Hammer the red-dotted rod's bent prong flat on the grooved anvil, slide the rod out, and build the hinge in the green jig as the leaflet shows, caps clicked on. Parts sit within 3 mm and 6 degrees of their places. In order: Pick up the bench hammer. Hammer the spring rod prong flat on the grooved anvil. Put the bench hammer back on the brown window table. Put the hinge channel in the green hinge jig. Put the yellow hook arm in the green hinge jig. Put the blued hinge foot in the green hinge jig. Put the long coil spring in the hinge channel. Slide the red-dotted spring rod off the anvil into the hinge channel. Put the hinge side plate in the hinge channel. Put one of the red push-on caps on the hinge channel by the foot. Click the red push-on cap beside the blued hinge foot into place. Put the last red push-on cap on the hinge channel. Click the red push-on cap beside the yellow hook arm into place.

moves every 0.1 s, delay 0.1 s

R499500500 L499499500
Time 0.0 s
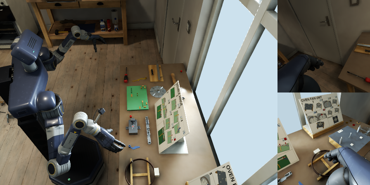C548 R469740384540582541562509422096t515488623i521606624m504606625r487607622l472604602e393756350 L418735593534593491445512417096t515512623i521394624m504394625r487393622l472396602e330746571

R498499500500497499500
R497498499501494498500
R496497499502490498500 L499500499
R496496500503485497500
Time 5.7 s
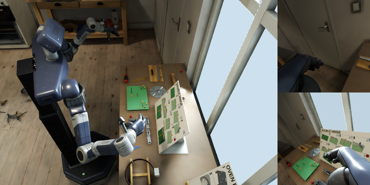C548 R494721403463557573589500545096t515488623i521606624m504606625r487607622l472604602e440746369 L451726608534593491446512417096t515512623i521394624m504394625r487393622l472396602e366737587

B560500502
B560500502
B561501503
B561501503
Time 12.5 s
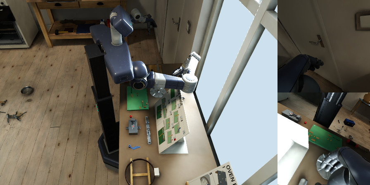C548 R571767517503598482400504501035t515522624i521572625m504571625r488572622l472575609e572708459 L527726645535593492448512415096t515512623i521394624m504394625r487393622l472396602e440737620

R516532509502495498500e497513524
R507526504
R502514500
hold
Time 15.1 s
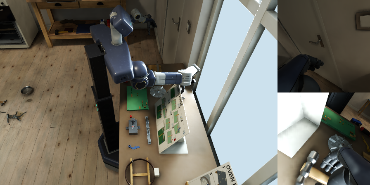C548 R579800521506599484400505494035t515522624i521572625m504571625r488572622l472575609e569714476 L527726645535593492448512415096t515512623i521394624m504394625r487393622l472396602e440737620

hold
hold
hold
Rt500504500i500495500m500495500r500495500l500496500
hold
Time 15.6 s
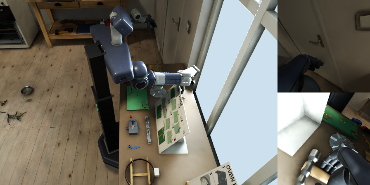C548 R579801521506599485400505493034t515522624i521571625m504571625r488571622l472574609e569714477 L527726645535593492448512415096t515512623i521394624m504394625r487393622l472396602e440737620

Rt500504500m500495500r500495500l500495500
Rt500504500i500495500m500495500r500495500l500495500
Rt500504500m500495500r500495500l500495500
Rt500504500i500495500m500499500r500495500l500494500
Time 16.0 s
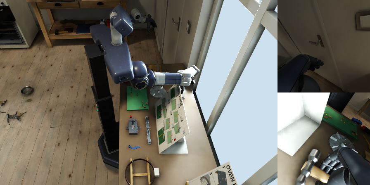C548 R579801521506599485400505493024t515527624i521566625m504566626r488565622l472568609e569714477 L527726645535593492448512415096t515512623i521394624m504394625r487393622l472396602e440737620

Rt500501500i500501500m500501499r500494500l500494500
R500500499t501510497i500495498m500496498r500498499
Rt502521493i499489496m500493497r500496498
Rt503529489i499484495m500491497r501494498
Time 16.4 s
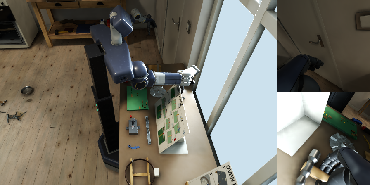C548 R579801521506599485400505493020t516529624i521564625m504564625r487563622l472562609e569714477 L527726645535593492448512415096t515512623i521394624m504394625r487393622l472396602e440737620

Rr501495498
Rm501491497l500499500
Rr500495498
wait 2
R499492499
R499484499
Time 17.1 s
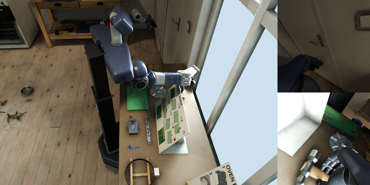C548 R579800521506599484400505493018t516530624i520563625m505563625r487563622l472560609e569714477 L527726645535593492448512415096t515512623i521394624m504394625r487393622l472396602e440737620

R500475499t502525490i500484494m500490496l500498500
R499470498t501509496i500493498m500495499r500499500l500497500e503481493
R499462498t501509496i500491497m500497500e504477494
R499459499t499490506i500502503m499501504r500498502l501494500e502477492
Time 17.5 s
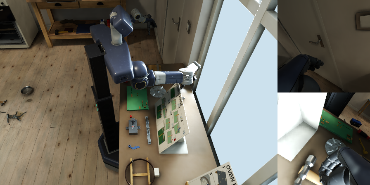C548 R579789521507599485400506493000t517547619i521556623m505554622r488558620l472558609e571708474 L527726645535593492448512415096t515512623i521394624m504394625r487393622l472396602e440737620

R499463499t499491506i500501502m499501503e501481494
R499474499t499494504i500499501m499499502r500497501e500486498
R499489498500500501500t499502501i500495500m500496500r500495500
Ri500495500r500495500
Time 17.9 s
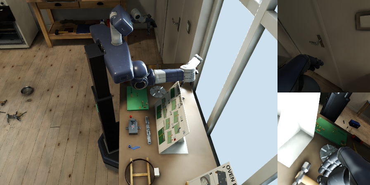C548 R579775521507599485400506493001t515539624i521556625m504554625r488556622l473553609e572699471 L527726645535593492448512415096t515512623i521394624m504394625r487393622l472396602e440737620

Rt500503500i500496500m500499500
Rt501502499i500499499l500501500
Rt500495499i500507500m500507500r499506500l499507501
Rt500486500i500511500m500513500r500514500l499514501
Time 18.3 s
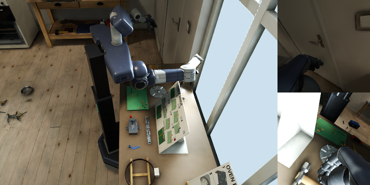C548 R579775521506599485400505493000t515542624i521553625m504552625r488551622l473553609e572699471 L527726645535593492448512415096t515512623i521394624m504394625r487393622l472396602e440737620

Rt500481501i500517500m500517500r500517500l499517500
Ri500513500m500514500r501511499l501510499
Rr500509500l501507499
Ri500503500r500505500l501505499
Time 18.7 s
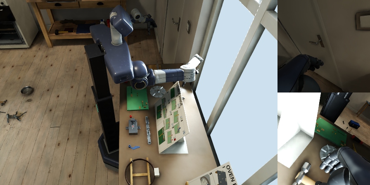C548 R579775521506599485400505493033t515523625i521571626m504571625r488569621l473570609e572699471 L527726645535593492448512415096t515512623i521394624m504394625r487393622l472396602e440737620

hold
hold
hold
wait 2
R500510499
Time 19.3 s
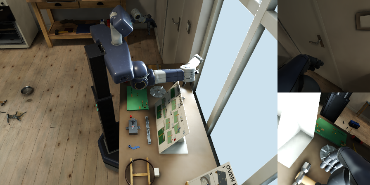C548 R579775521506599485400505493034t515522625i521571626m504572625r488572622l473574609e572699471 L527726645535593492448512415096t515512623i521394624m504394625r487393622l472396602e440737620

R500523499500501500500
R500535499500502499500
R500541499501502499500e498523510
R500537498
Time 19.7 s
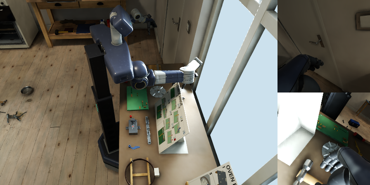C548 R579785521506599484400505495034t515522625i521571626m504572625r488572622l473574609e571705472 L527726645535593492448512415096t515512623i521394624m504394625r487393622l472396602e440737620

R500529499500501500500
R499523499
R499518498
R499510499
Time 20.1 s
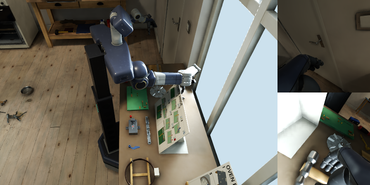C548 R579799521505599484400505497034t515522625i521571626m504572625r488572622l473574609e570714476 L527726645535593492448512415096t515512623i521394624m504394625r487393622l472396602e440737620

hold
R499500499
hold
Rt500506500i500495500m500496501r500495500l500496500
Rt500507500l500495500
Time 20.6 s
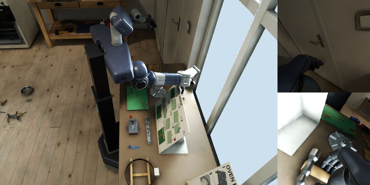C548 R579802521506599484400505497034t515522625i521571626m504571625r488572622l473574609e569716476 L527726645535593492448512415096t515512623i521394624m504394625r487393622l472396602e440737620

Rt500507500i500494500m500495500r500495500l500495500
Rt500506500i500494500m500494500r500495500l500495500
Rt500505500i500494500m500494500r500495500l500495500
Rt500500499i500499500m500497500r500495500l500496500
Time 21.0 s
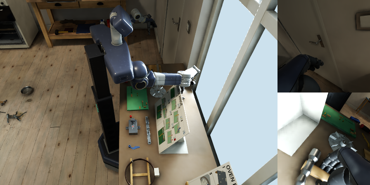C548 R579801521506599484400505497022t515529625i521566626m504566625r488566622l473568609e569716476 L527726645535593492448512415096t515512623i521394624m504394625r487393622l472396602e440737620

Rt501512496i500493498m500498499r500498499l500495500
Rt502524491i499488495m500496497r500497499
Rt503532487i499484494m501493496r500496499
Rt503530488
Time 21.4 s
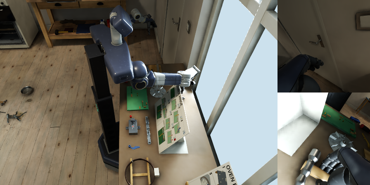C548 R579802521506599484400505497019t515530624i521564626m504564625r487564622l472562609e569716476 L527726645535593492448512415096t515512623i521394624m504394625r487393622l472396602e440737620

hold
Rr501495498
hold
R499497499
R499491499
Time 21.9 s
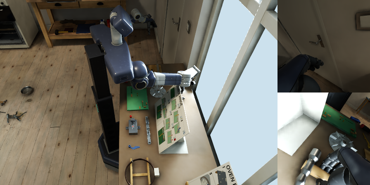C548 R579802521506599484400505496018t515531624i521564625m504564625r488563622l472562609e569716476 L527726645535593492448512415096t515512623i521394624m504394625r487393622l472396602e440737620

R499483499e502488497
R499474498e504483496
R499465498e504479492
R499458499e504478492
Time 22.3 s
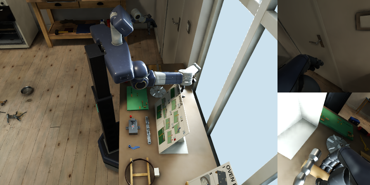C548 R579794521506599484400505496018t516532624i521565625m504564625r488563621l473562609e570711475 L527726645535593492448512415096t515512623i521394624m504394625r487393622l472396602e440737620

R499456499e503476493
R499461499e501478494
R499468499e500483496
R500481498
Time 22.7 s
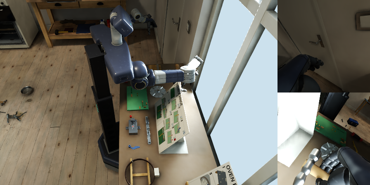C548 R579775521506599485400506497018t516532624i521565625m504564625r488563621l473562609e572699470 L527725645535593492448512415096t515512623i521394624m504394625r487393622l472396602e440736620

Rt501528489i500482494m500494498r500497499l500499500
hold
hold
hold
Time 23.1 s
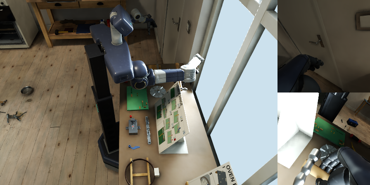C548 R580774521506599484400505497018t516532624i522565626m504564625r487563621l472562609e572698470 L527726645535593492448512415096t515512623i521394624m504394625r487393622l472396602e440737620

R498498499
R498494499
R499486499
R499477499
R499471499e499485499
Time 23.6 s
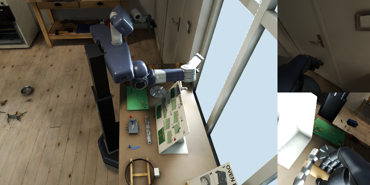C548 R579772521506599484400505497018t516532624i522565626m504564625r487563621l472562609e572697469 L527726645535593492448512415096t515512623i521394624m504394625r487393622l472396602e440737620

R499472498t500528489l501498500e499486500
R499476498e499489500
R499483499e499494500
Re499497501
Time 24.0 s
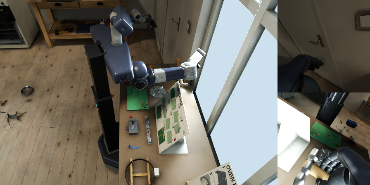C548 R579761521506599484400505497018t516532624i522565626m504564625r487563621l473562609e571691468 L527726645535593492448512415096t515512623i521394624m504394625r487393622l472396602e440737620

hold
hold
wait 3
R498498498
hold
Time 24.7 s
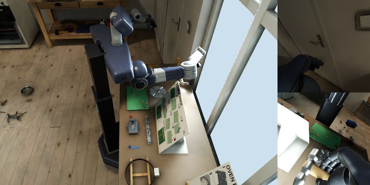C548 R579759521506599484400505497018t516532624i522565626m504564625r487563621l473561609e571690468 L527726645535593492448512415096t515512623i521394624m504394625r487393622l472396602e440737620

Rt499527489r501496499
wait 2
R499497498 L499498498
R499493498e500494501 L499494498e501494500
R499487499e500488502 L499487499e501488500
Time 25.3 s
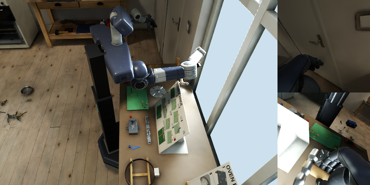C548 R579759521506599484400505497018t516532624i522565626m504564625r488563622l473561609e571690468 L527726645535593492448512415096t515512623i521394624m504394625r487393622l472396602e440737620

R499481499e500483502 L499482499e501482500
R499477499e500480501 L499477498e502479501
R499472498e500477501 L499473498e503475502
R499471498e500476501 L499472498e502474503
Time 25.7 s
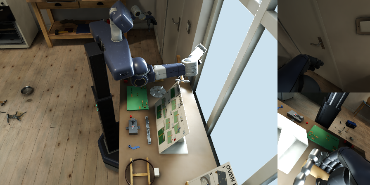C548 R579752521506599484400505497018t516532624i522565626m504564625r488563622l473561609e571683468 L527718645535593492448512415096t515512623i521394624m504394625r487393622l472396602e440729620

R499475499e500478501 L499476498e502477502
R499478499e500481501 L499479499e502480501
R499479499e500482501 L499480499e501481500
R499479498e500481501 L499479499e501480500
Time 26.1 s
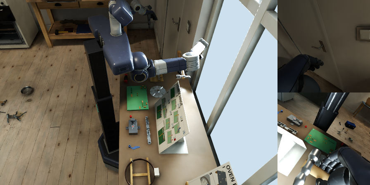C548 R579741521506599485400505497018t516532624i522565626m504564625r488563622l473561609e571673468 L527707645535593492448512415096t515512623i521394624m504394625r487393622l472396602e440719621

R499478498e500480501 L499479498e501480500
R499478498e500480501 L499479498e501479500
R498476499e500479502 L499478498e501478501
R498477499e500480502 L499478498e502479501
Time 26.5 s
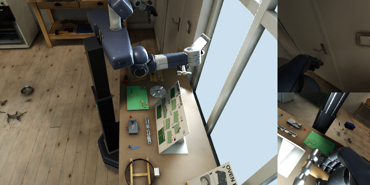C548 R579731521506599484400505497018t516532624i522565626m504564625r488563622l473561609e571661467 L527697645535593492448512415096t515512623i521394624m504394625r487393622l472396602e440707621

R499478499e500480502 L499479498e502480501
R499479498e500481502 L499480499e501480500
R499478498t498527489l501498499e500481501 L499479499e501480500
R499479498e500481501 L498479498e501480500
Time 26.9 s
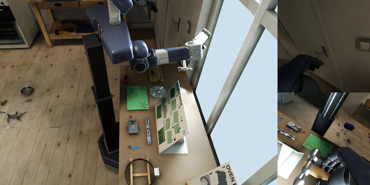C548 R579723521506599484400505497018t516532624i522565626m504564625r488563622l473561609e571655467 L527689645535593492448512415096t515512623i521394624m504394625r487393622l472396602e440701621

R499482499e500482502 L499483498e501483499
R499488499e500486503 L499489498e500487498
R499494499 L499494498
hold
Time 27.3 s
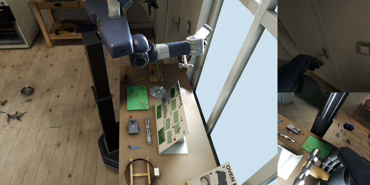C548 R579716521506599484400505497018t516532624i522565626m504564625r488563622l473561609e571647468 L527682645535593492448512415096t515512623i521394624m504394625r487393622l472396602e440694620

hold
hold
R498497498
R498498499
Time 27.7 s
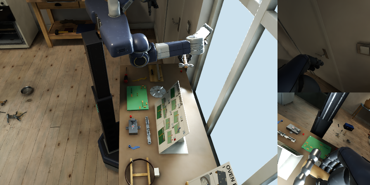C548 R579716521506599484400505497018t516532624i522565626m504564625r488563622l473561609e571647468 L527682645535593492448512415096t515512623i521394624m504394625r487393622l472396602e440693620

R494503506
R489511516
R483518526
R479523533e496517532
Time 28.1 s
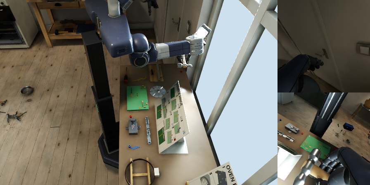C548 R577718525506599485400505497018t516532624i522565626m504564625r488563622l473561609e571649471 L527682644535593492448512415096t515512623i521394624m504394625r487393622l472396602e440693620

R477526537e493518537
R477527538e490520537
R476527537e486521539
R476526537e482523539
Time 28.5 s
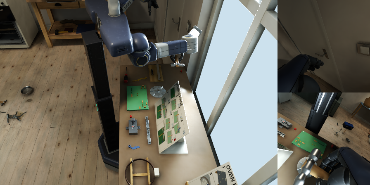C548 R568731541506599484400505497018t516532624i522565626m504564625r488563622l473561609e568657485 L527682645535593492448512415096t515512623i521394624m504394625r487393622l472396602e439693620

R478525536e477523540
R479525534e472522540 L499499498
R482520528
R486514520
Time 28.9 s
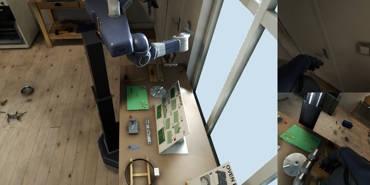C548 R558743558505599484400505497018t516532624i522565626m504564625r488563622l473561609e558667503 L527682645535593492448512415096t515512623i521394624m504394625r487393622l472396602e440693620

R492506510
hold
hold
hold
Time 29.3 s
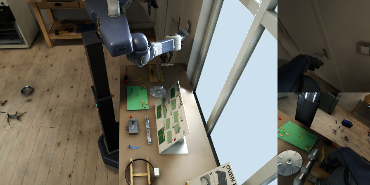C548 R554748564506599484400505497018t516532624i522565626m504564625r488563622l473561609e551672510 L527682645535593492448512415096t515512623i521394624m504394625r487393622l472396602e440693620

hold
hold
hold
R498497498
